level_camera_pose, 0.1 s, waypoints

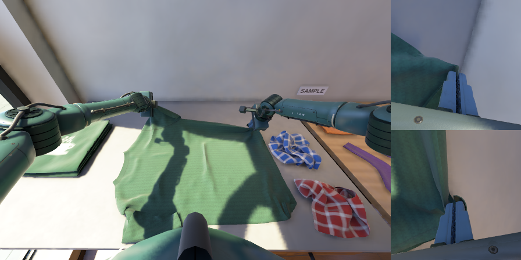R 278 470 571, -1 87 50, 0 -50 87, 2. L -219 413 658, 0 58 82, -1 -82 58, 3. Base. Head 0 41. Camera 1335, 0 66 75, 100 0 0
R569618393499587550500450587002 L445603414500558582499418558003 B500500500 E500500

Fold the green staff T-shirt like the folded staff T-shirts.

R570617392500587549500451587000 L447602412499558582499418558000 E500504
